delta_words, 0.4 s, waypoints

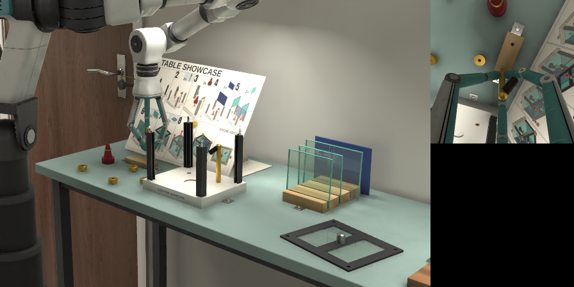R -179 577 1913, 0 100 0, 79 0 61, 7, tips 0 -10 198, 9 5 199, -8 5 199. Base. Camera 637, 0 28 96, 100 -1 0

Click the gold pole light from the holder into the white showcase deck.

R up 12 close 1t500514495i481490491m519489491 B500500500
